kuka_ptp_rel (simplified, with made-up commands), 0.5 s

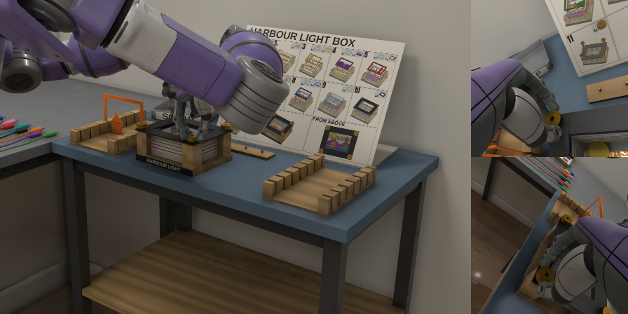R joints 73 36 -55 92 86 -73 -50, 478 -74 91, 0 0 -100, -2 100 0, 17, tips 15 30 124, 24 63 125, 6 62 124, -10 41 57. L joints 69 14 -49 86 9 -92 65, 595 73 92, 0 -1 -100, -92 -38 0, 17, tips 14 -30 124, 24 -62 125, 7 -61 125, -10 -40 58. Torso joints 456. Base. Camera -519 -898 503, 77 55 -34, 59 -81 2

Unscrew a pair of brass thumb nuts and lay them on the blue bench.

R: PTP_REL {A1 -11.56, A2 2.50, A3 7.51, A4 17.25, A5 -30.00, A6 6.00, A7 47.42}
R: GRIP(24.0)
R: SET_thumb({thumb_x 0.0, thumb_y -8.4, thumb_z 1.3})
R: SET_index({index_x 0.0, index_y 6.7, index_z 1.0})
R: SET_middle({middle_x 0.1, middle_y 6.1, middle_z 1.3})
L: PTP_REL {A1 0.24, A2 10.78, A3 -0.28, A4 3.84, A5 22.11, A6 21.28, A7 -34.32}
L: GRIP(23.2)
L: SET_thumb({thumb_x -1.6, thumb_y 8.3, thumb_z 1.1})
L: SET_index({index_x 0.6, index_y -6.5, index_z 0.7})
L: SET_middle({middle_x 0.0, middle_y -5.8, middle_z 0.8})
L: SET_ring({ring_x 0.0, ring_y 0.0, ring_z 0.9})
